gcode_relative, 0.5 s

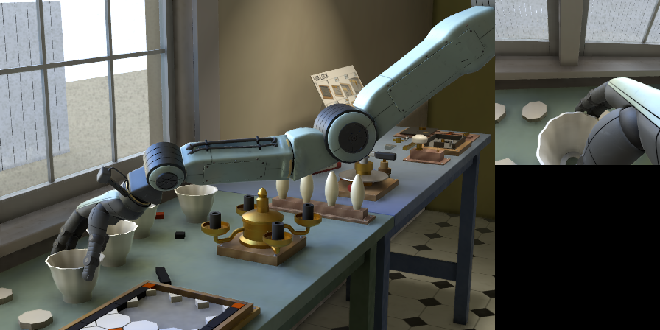R 912 35 874, 43 24 -87, 49 -87 0, 105, tips 20 -11 148, 31 120 150, 8 106 150, -13 48 79. Base. Camera 712 1388 1377, -9 -97 -23, -100 10 0

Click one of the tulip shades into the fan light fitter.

G91 G1 X0.0 Y0.0 Z0.0 A0.0 B0.0 C0.0 S79.3
M100 (thumb) 1.8 54.0 -0.2
M100 (index) -1.5 -30.2 0.0
M100 (middle) -0.8 -23.5 -5.0
M100 (ring) 0.1 -0.5 -5.5
